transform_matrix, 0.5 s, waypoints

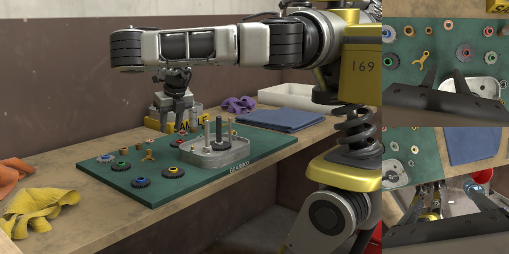R 280 -270 1139, 0 0 -100, 0 -100 0, 110. L 476 149 909, 30 -8 -95, -25 -97 0, 40. Base. Camera -356 856 1228, 69 -66 -28, -70 -72 -3
right matrix: 1.000 -0.001 0.000 0.280 -0.001 -1.000 0.000 -0.270 0.000 0.000 -1.000 1.139; gripper: 0.110
left matrix: 0.920 -0.247 0.304 0.476 -0.234 -0.969 -0.079 0.149 0.314 0.001 -0.949 0.909; gripper: 0.040
base: 0.000 0.000 0.000

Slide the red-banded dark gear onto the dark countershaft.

right matrix: 1.000 -0.001 0.000 0.280 -0.001 -1.000 0.001 -0.270 0.000 -0.001 -1.000 1.139
left matrix: 0.868 -0.016 0.496 0.519 -0.013 -1.000 -0.010 0.082 0.496 0.003 -0.869 0.893
